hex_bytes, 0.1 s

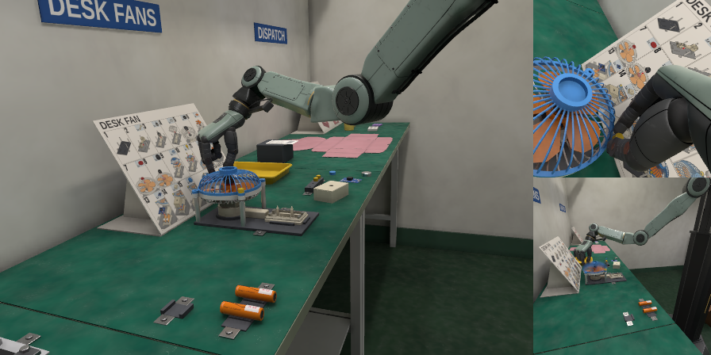R -141 257 1062, -4 100 -3, -93 -5 -37, 3, tips 21 39 148, 22 68 151, 8 55 75, -14 52 67. Base. Camera 1156, -1 25 97, 100 6 0

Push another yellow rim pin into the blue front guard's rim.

800800800800800800F8E80080080080281A7F6800800800800800800800800800
